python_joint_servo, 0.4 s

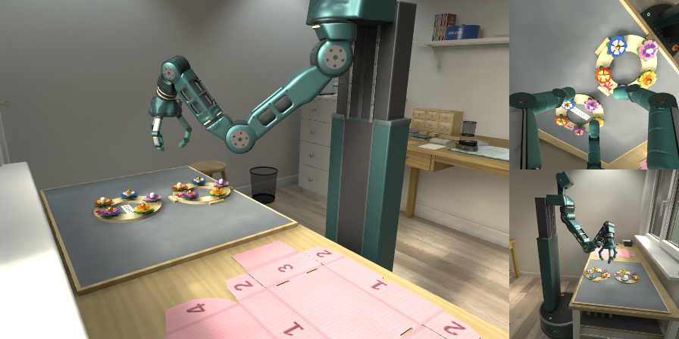R joints 35 43 102 -30 -112 -154, 450 -319 172, 0 0 -100, -16 99 0, 65, tips 0 -40 147, 35 20 147, -35 20 147. Torso joints 600. Base. Camera 892 741 416, -57 -77 -28, -81 59 0
arm.servo_j([0.607, 0.754, 1.775, -0.525, -1.954, -2.680])
arm.gripper.move(0.065)
arm.move_thumb(0.000, -0.040, 0.147)
arm.move_index(0.035, 0.020, 0.147)
arm.move_middle(-0.035, 0.020, 0.147)
torso.move(0.600)
base.move(0.000, 0.000, 0.000)

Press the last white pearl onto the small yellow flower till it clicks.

finish()
